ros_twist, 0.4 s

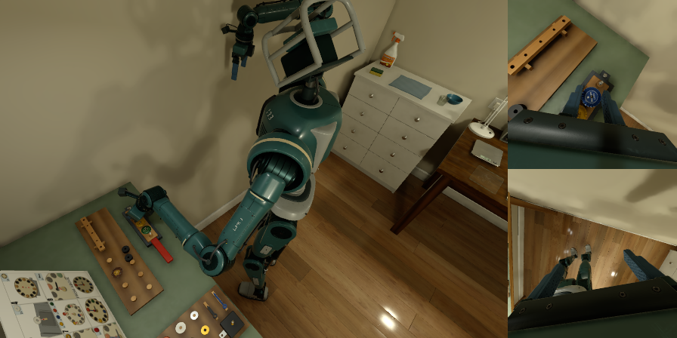R 328 -267 1274, 8 -2 -100, 0 -100 2, 110. L 536 297 904, 58 -5 -81, -7 -100 1, 35. Base. Camera 31 741 1810, 11 -67 -73, -95 -28 11

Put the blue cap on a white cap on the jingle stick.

right_twist: {linear: {x: 0.000, y: 0.000, z: 0.000}, angular: {x: 0.00, y: 0.00, z: 0.00}}
right_gripper: {position: 0.110}
left_twist: {linear: {x: 0.000, y: -0.001, z: -0.024}, angular: {x: 0.00, y: 0.00, z: 0.00}}
left_gripper: {position: 0.031}
cmd_vel: {linear: {x: 0.000, y: 0.000}, angular: {z: 0.000}}
